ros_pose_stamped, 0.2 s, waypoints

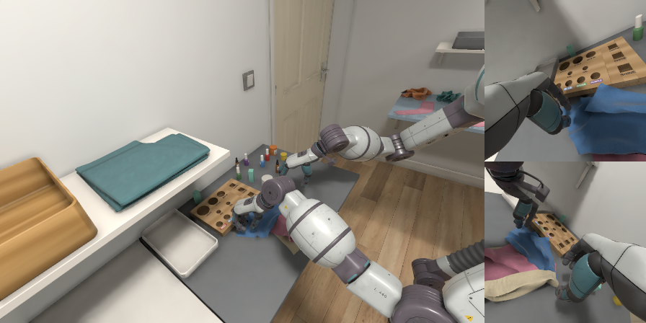R 668 -162 112, 8 0 -100, 100 -2 8, 55, tips 21 21 153, 30 96 155, 6 96 155. L 822 48 47, 2 0 -100, -100 -1 -2, 10, tips 20 -43 152, 32 -73 156, 3 -72 155. Base. Camera 624 604 755, 27 -78 -57, -96 -27 -9
right_pose: {position: {x: 0.6681, y: -0.1621, z: 0.1118}, orientation: {x: 0.712, y: 0.701, z: 0.029, w: 0.029}}
right_gripper: {position: 0.0548}
right_thumb: {thumb_x: 0.0207, thumb_y: 0.0207, thumb_z: 0.1533}
right_index: {index_x: 0.0299, index_y: 0.0958, index_z: 0.1548}
right_middle: {middle_x: 0.0057, middle_y: 0.0960, middle_z: 0.1546}
left_pose: {position: {x: 0.8221, y: 0.0480, z: 0.0470}, orientation: {x: -0.711, y: 0.703, z: -0.006, w: 0.009}}
left_gripper: {position: 0.0096}
left_thumb: {thumb_x: 0.0195, thumb_y: -0.0428, thumb_z: 0.1519}
left_index: {index_x: 0.0320, index_y: -0.0734, index_z: 0.1558}
left_middle: {middle_x: 0.0035, middle_y: -0.0722, middle_z: 0.1553}
base: {forward: 0.0000, left: 0.0000, turn_left: 0.000}

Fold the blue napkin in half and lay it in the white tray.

right_pose: {position: {x: 0.6683, y: -0.1622, z: 0.1112}, orientation: {x: 0.712, y: 0.701, z: 0.028, w: 0.029}}
right_gripper: {position: 0.0549}
right_thumb: {thumb_x: 0.0209, thumb_y: 0.0204, thumb_z: 0.1533}
right_index: {index_x: 0.0299, index_y: 0.0960, index_z: 0.1548}
right_middle: {middle_x: 0.0057, middle_y: 0.0961, middle_z: 0.1545}
left_pose: {position: {x: 0.8204, y: 0.0462, z: 0.0470}, orientation: {x: -0.698, y: 0.716, z: -0.005, w: 0.003}}
left_gripper: {position: 0.0144}
left_thumb: {thumb_x: 0.0205, thumb_y: -0.0408, thumb_z: 0.1529}
left_index: {index_x: 0.0320, index_y: -0.0744, index_z: 0.1555}
left_middle: {middle_x: 0.0041, middle_y: -0.0757, middle_z: 0.1556}
base: {forward: 0.0007, left: 0.0000, turn_left: 0.000}
